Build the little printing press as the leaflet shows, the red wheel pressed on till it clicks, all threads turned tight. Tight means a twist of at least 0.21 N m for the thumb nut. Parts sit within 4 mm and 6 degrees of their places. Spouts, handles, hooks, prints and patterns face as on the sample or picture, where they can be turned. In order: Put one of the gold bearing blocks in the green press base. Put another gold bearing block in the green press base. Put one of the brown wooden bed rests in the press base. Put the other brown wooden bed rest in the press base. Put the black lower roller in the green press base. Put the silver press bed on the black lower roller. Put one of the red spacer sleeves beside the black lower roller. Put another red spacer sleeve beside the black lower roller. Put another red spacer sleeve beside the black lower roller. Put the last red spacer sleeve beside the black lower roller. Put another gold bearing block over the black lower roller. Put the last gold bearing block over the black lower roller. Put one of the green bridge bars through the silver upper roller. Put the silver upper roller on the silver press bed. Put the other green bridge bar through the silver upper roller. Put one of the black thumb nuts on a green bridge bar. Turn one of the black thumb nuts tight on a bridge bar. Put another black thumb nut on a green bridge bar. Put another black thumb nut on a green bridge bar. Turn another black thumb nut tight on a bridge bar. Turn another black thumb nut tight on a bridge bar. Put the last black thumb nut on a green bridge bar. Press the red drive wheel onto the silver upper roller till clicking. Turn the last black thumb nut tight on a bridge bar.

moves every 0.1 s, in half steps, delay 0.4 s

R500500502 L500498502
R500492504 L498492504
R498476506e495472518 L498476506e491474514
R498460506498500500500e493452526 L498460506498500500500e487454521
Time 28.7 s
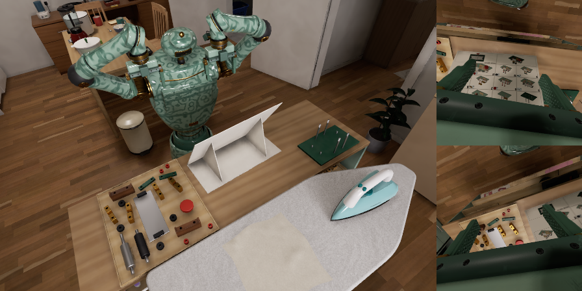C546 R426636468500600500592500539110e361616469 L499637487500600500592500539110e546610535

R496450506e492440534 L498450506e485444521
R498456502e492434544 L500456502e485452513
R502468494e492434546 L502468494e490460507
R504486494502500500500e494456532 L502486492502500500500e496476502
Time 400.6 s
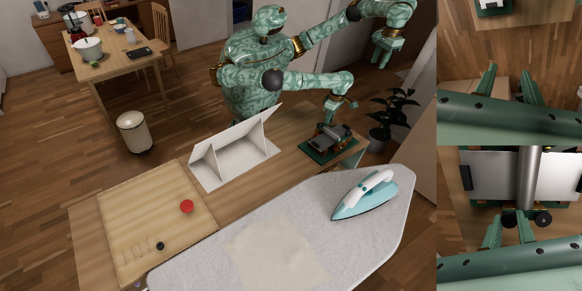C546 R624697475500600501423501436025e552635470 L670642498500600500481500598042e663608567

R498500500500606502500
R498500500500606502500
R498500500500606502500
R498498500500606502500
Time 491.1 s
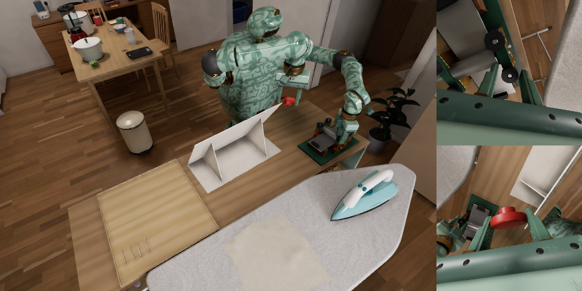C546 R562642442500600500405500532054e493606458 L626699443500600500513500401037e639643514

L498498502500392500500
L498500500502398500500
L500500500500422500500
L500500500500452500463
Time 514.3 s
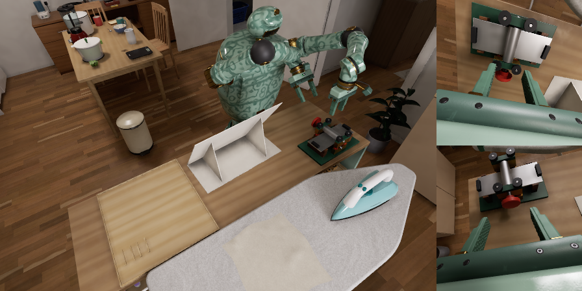C546 R604678496537571441414502449070e540609478 L623675462500600500414500449046e649623530

R498498500
hold
hold
hold
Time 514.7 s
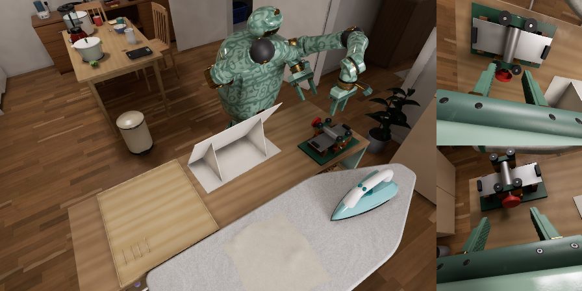C546 R603677496537571441414502449070e540608479 L623676462500600500414500449046e649623530

hold
hold
hold
hold
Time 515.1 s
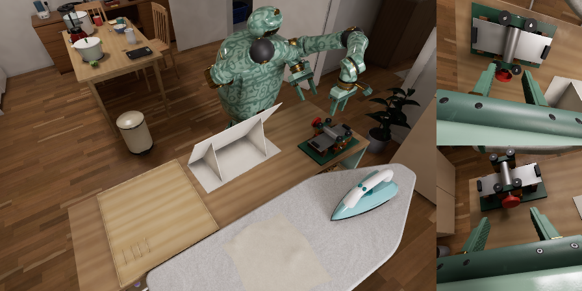C546 R603677496537571441414502449070e539608479 L623676462500600500414500449046e649623530

done
